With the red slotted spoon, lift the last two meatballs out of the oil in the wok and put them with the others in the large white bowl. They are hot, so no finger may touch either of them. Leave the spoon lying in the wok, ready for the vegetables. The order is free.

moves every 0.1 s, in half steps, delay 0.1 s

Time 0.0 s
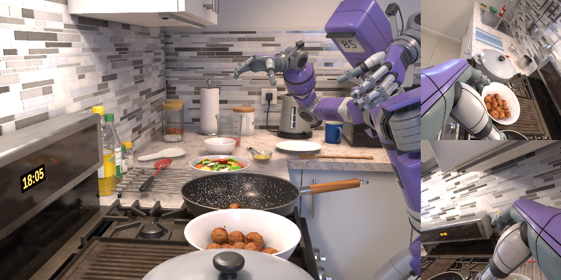C512 R535522598470550419406468515096t515488623i521606624m504606625r487607622e601560678 L571519472415551513502479598096t515512623i521394624m504394625r487393622e666523452

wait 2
L497498498502502501500
L490496497502506501500
L482496495504508500500
L476494493506512501500e472516477
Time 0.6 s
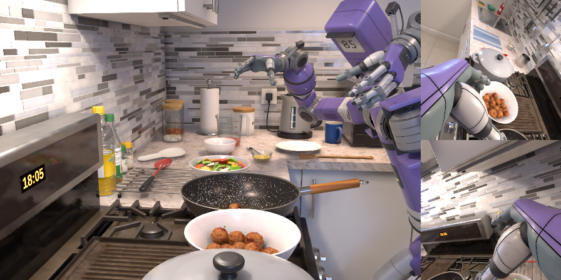C512 R535522598470550419406468515096t515488623i521606624m504606625r487607622e601560678 L569518472415551516505478597096t515512623i521394624m504394625r487393622e666523451

L468492491508516502500e461522471
L460494489508518502500e457524471
L451494488508520502500e447528467
L442494488508522502500e438530467
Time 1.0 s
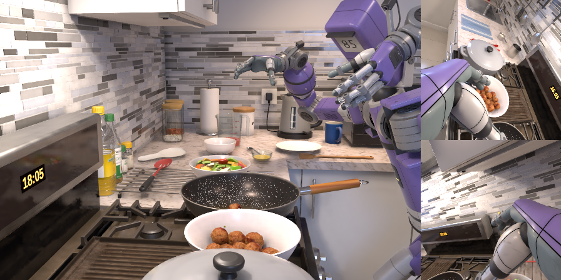C512 R535522598470551419406468515096t515488623i521606624m504606625r487607622e602560678 L563517471417549527515473595096t515512623i521394624m504394625r487393622e658528446

L435496488508524502500e431534467
L425500490508526502500e423536470
L413506494505528503500e409538473
L405514501503530502500e401538480
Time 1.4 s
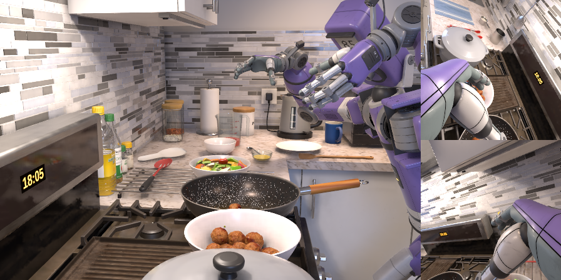C512 R535522598470550419406468515096t515488623i521606624m504606625r487607622e601560678 L547516469425545548535467587096t515512623i521394624m504394625r487393622e643535439

L396520509502530501500e399534488
L387526520500532500500e389532496
L382532534496532500500
L379536550491532499500
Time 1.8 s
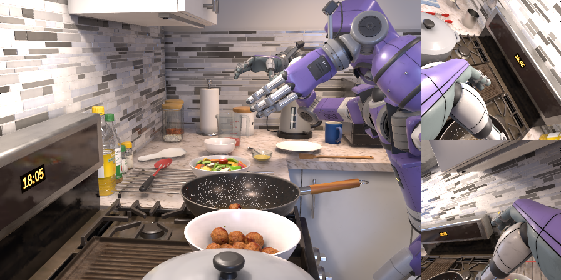C512 R535522598470551419406468515096t515488623i521606624m504606625r487607622e601560678 L528520471436545563553466578096t515512623i521394624m504394625r487393622e620543436

Re500500500 L374544566488532498500e378518532
L380546581484532500500e387508541
L384548597478534501500e387506553
L391554610472534500500e390502564
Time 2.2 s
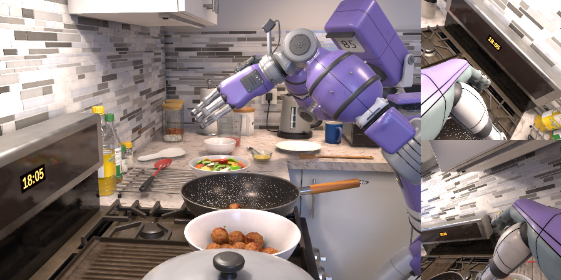C512 R535522598470551419406468515096t515488623i521606624m504606625r487607622e601560678 L499530488457553573573473563096t515512623i521394624m504394625r487393622e594546442

L400552618469532501500e398496573
L410550628466532503500e405488582
L424546629462532506500e419484585
L436544627459532507500e427482592
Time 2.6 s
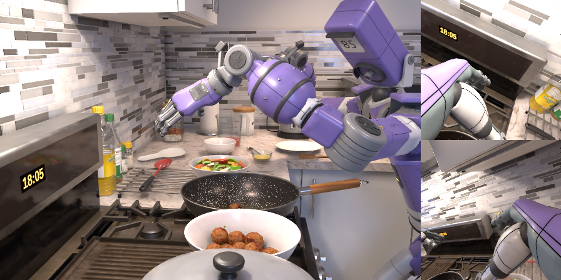C512 R535522598470551419406468515096t515488623i521606624m504606625r487607622e601560678 L480541511473568568586484549096t515512623i521394624m504394625r487393622e571545459

L448540627457530510500e437482593
L457536619456528512500e450480591
L465530614456528512500e458474593
L474524602458526513500e467480590
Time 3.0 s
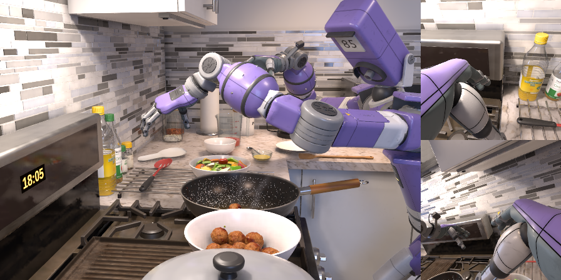C512 R535522598470551419406468515096t515488623i521606624m504606625r487607622e602560678 L469551537483586549596503529096t515512623i521394624m504394625r487393622e556541479

L481516593460524514500e474480586
L485512583462520515500e483478578
L488506574464518514500e491482573
L494502563469516514500e492486562
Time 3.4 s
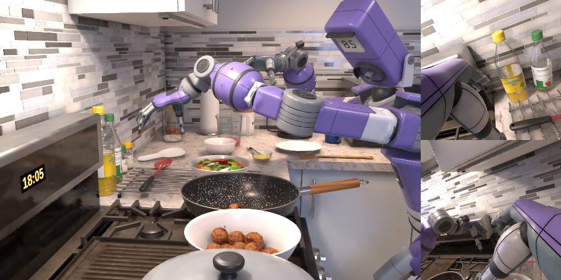C512 R535522598470551419406468515096t515488623i521606624m504606625r487607622e601560678 L463555559480596520598519505096t515512623i521394624m504394625r487393622e550536499

L494502554471514514500e500484553
L496498544475512511500
L498498536479510509500
L499494525487508506500
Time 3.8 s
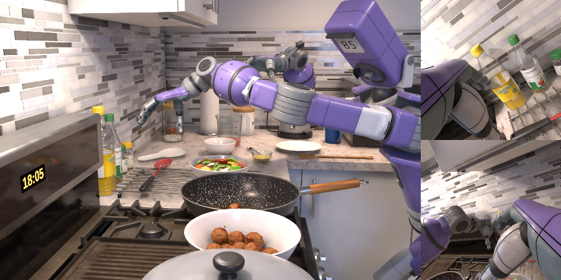C512 R535522598470551419406468515096t515488623i521606624m504606625r487607622e601560678 L462556569474596504596527492096t515512623i521394624m504394625r487393622e550533511

L500498516491504504500
hold
hold
hold
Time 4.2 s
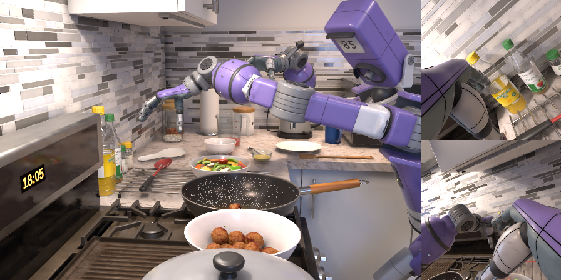C512 R535522598470551419406468515096t515488623i521606624m504606625r487607622e601560678 L462555572470596498595529486096t515512623i521394624m504394625r487393622e550532516

L500518500t500495501i500505501m500506500r500506500
L500538500t500489501i500511501m500511500r500511500
L500560500t500488501i500512501m500512500r500512500
L498576499t500487500i500512500m500512500r500512500
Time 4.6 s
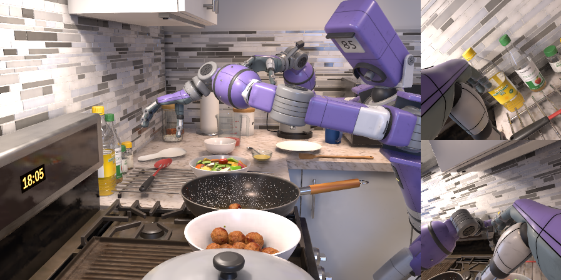C512 R535522598470551419406468515096t515488623i521606624m504606625r487607622e601560678 L462560572470595498595529486086t515504624i521404626m504402625r488402622e549534515

L500590500500502500500t500488500i500511500m500512500r500512500e496538484
L500592500t500488500i500511500m500512500r500512500
L500580500t500499500i500501500m500504500r500506500
L500568500t500491500i500503500m500501500r500505500
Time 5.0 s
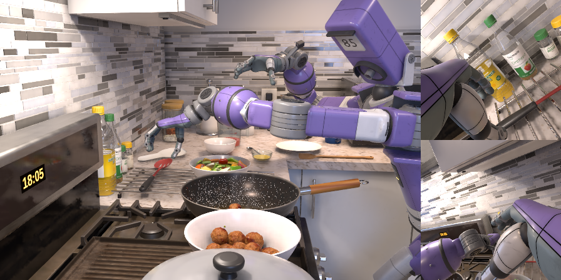C512 R535522598470551419406468515096t515488623i521606624m504606625r487607622e602560678 L462579572470596498595529486057t515489624i521417626m504417625r488417622e548542512

L500542500t500499500m500502500r500502500
L500524500t500497500i500505500m500505500r500504500
L502508501t500498500i500505500m500505500
Lt500489498i500506499m500502499
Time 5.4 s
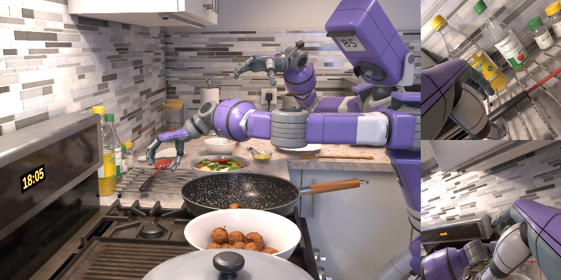C512 R535522598470551419406468515096t515488623i521606624m504606625r487607622e602560678 L462588572470595498595529486051t515486625i521420626m504420625r488421622e548548511

L500500500t500499500i500502500m500501500
Lt500501500m500501500
L497502501
L485510503
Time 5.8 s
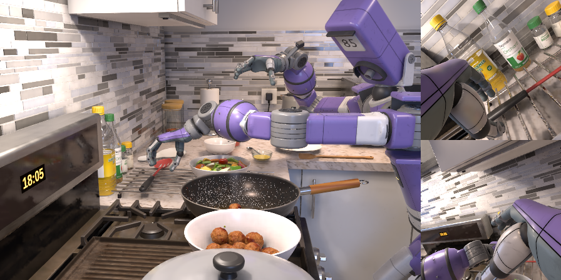C512 R535522598470551419406468515096t515488623i521606624m504606625r487607622e602560678 L462588572470595498595529486045t515483624i521423626m504422625r488422622e548548511

L470520504
L456530505502498501500
L451536509
L459544507
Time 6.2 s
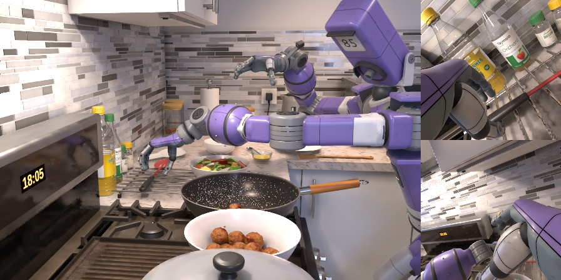C512 R535522598470551419406468515096t515488623i521606624m504606625r487607622e602560678 L456592573470596498595529486045t515483624i521423626m504423625r488422622e548551518

L472546505
L486540501
L496528500
L507512500
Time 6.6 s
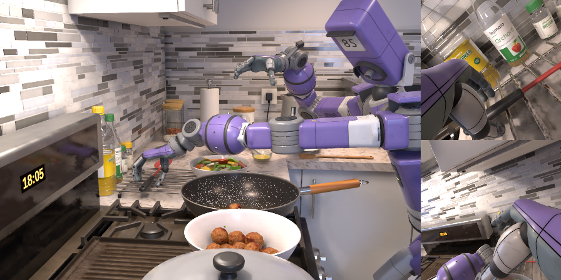C512 R535522598470551419406468515096t515488623i521606624m504606625r487607622e602560678 L449601574471596499595529487045t515483624i521423626m504423625r488422622e550556530

L517504498
L522500494e489492450
L524500495
L521500496
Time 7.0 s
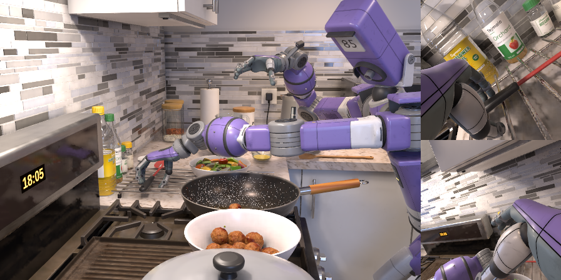C512 R535522598470551419406468515096t515488623i521606624m504606625r487607622e602560678 L453603573470595499595530487045t515483624i521423626m504423625r488422622e549557524

L515496497
L510482499500498500500
L507466500500496500500t500498500i500504500m500502500r500503500
L513472501500492500500t500495500i500505500m500505500r500505500
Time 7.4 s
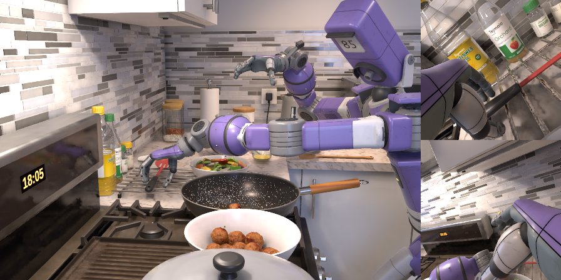C512 R535522598470551419406468515096t515488623i521606624m504606625r487607622e601560678 L456600573470595498595530488045t515483624i521423626m504423625r488422622e548555518

L522490499500490500500t500498500i500502500m500501500
L515500497498492499500t501488498i500507498m500503499
Lt500499500i500502500m500501500
Lt500491499i500506499m500503500
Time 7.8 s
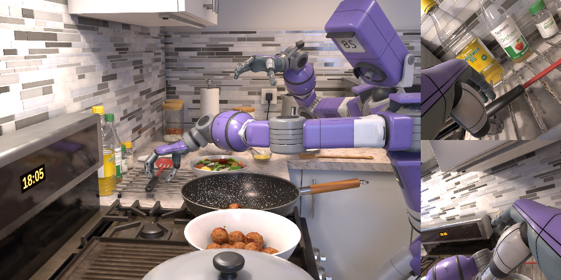C512 R535522598470551419406468515096t515488623i521606624m504606625r487607622e601560678 L459598572470595496595530493036t515478624i521429625m504426625r488427622e548553516

Lt499504501i500497501m500501501
hold
hold
L500504500
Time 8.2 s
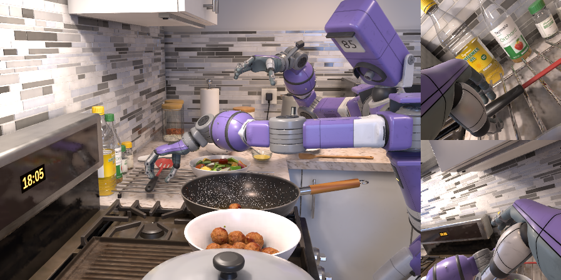C512 R535522598470551419406468515096t515488623i521606624m504606625r487607622e601560678 L459598573470595496595530493034t515478624i521428626m504428626r488427622e548553517

hold
L500506500
hold
L500506500
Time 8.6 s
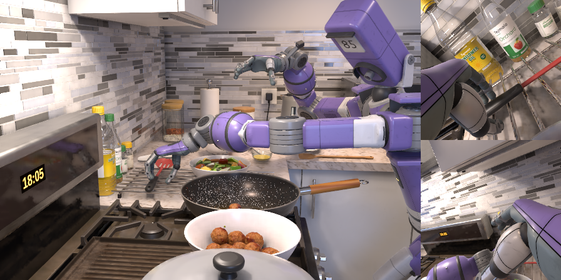C512 R535522598470551419406468515096t515488623i521606624m504606625r487607622e601560678 L459598573470595496595530493036t515478624i521428626m504428626r488427622e548553517

L500506500
L500506500
L500504500
L500504500
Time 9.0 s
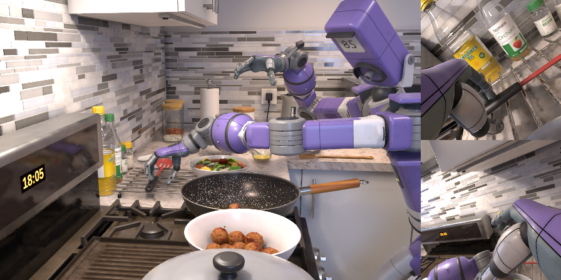C512 R535522598470551419406468515096t515488623i521606624m504606625r487607622e601560678 L459600573470595496595530493036t515478624i521428626m504428626r488427622e548554517

L500504500
L500506500
L500500500
hold
